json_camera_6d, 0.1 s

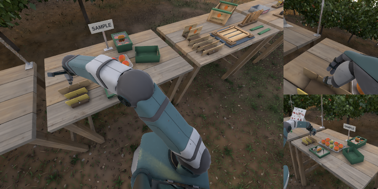R -438 -81 644, -35 65 68, -47 -75 47, 18, tips 15 31 125, 21 64 125, 4 64 125. Base. Camera 594, 0 -54 -84
{"arm": {"position": [-0.438, -0.081, 0.644], "rotation": [-0.813, 0.150, -0.562, -0.466, -0.747, 0.475], "gripper": 0.018, "thumb": [0.015, 0.031, 0.125], "index": [0.021, 0.064, 0.125], "middle": [0.004, 0.064, 0.125]}, "base": [0.000, 0.000, 0.000]}

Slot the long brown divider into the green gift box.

{"arm": {"position": [-0.438, -0.069, 0.663], "rotation": [-0.814, 0.150, -0.561, -0.465, -0.747, 0.475], "gripper": 0.009, "thumb": [0.015, 0.036, 0.124], "index": [0.021, 0.059, 0.125], "middle": [0.004, 0.059, 0.125]}, "base": [0.000, 0.000, 0.000]}
